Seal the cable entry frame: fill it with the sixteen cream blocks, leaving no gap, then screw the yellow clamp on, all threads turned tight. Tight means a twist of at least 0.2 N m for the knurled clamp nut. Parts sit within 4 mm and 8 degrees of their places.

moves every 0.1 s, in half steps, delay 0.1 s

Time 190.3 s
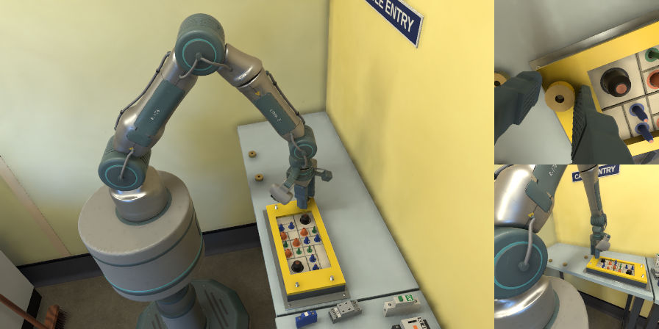C542 R522728458501600501455501411039e465587456

hold
hold
hold
hold
R498498500500504498500
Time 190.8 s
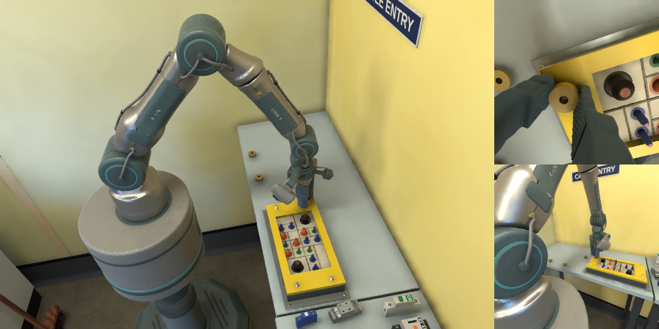C542 R522728459500600500455500411026e466587456

R496498502500524498500
R493498505500548498500
R491498507500580500500
R491498509500604500500
R491498511500616500500
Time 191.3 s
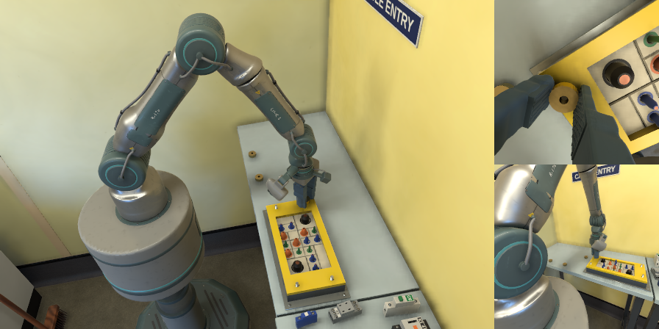C542 R521728459501600500422501437026e465587457

R494498513500618500500
R496498513500620500500
R498498514500620500500
R502498512500618500500
R503498512500618500500
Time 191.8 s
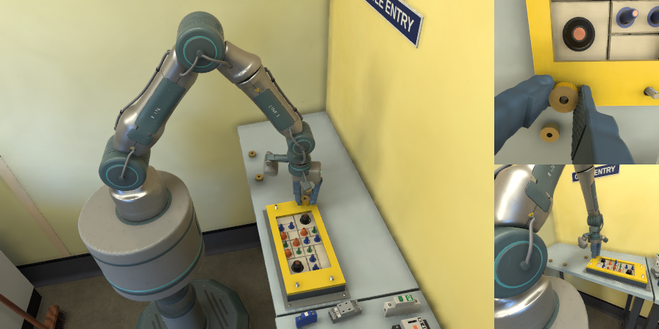C542 R521728463501600500407501537026e465587459

R505498509500620500500
R507498507500620500500
R509498505500620500500
R508498503500618500500
R508498501500618500500
